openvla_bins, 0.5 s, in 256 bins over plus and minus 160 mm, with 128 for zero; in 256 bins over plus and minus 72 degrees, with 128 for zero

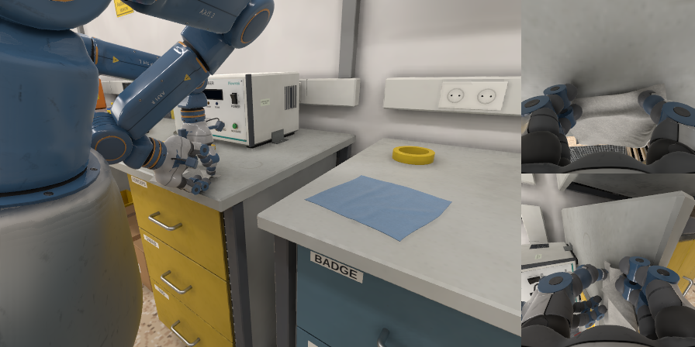R -137 -6 646, 58 25 77, -28 95 -9, 22, tips 0 -24 116, 15 22 117, -15 20 117. L -164 -25 749, 4 94 35, 73 21 -64, 72, tips 0 48 115, 15 -46 117, -16 -46 117. Camera 1135, -4 -94 -35

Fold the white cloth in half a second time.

128 128 128 128 128 128 62 128 128 128 128 128 128 128 130 128 132 126 135 131 128 126 169 128 129 129 128 128 128 128 127 129
